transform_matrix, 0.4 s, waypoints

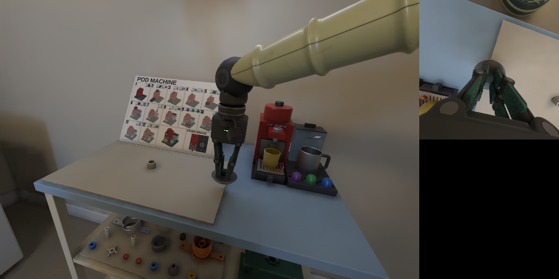R 715 -197 82, 1 0 -100, 3 100 0, 13. Camera 279 -238 341, 91 18 -38, 22 -97 7
matrix: -0.999 0.034 0.008 0.715 0.034 0.999 0.001 -0.197 -0.008 0.001 -1.000 0.082; gripper: 0.013

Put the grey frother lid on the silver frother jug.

matrix: -0.999 0.035 0.006 0.758 0.035 0.999 -0.005 -0.351 -0.006 -0.005 -1.000 0.117; gripper: 0.007
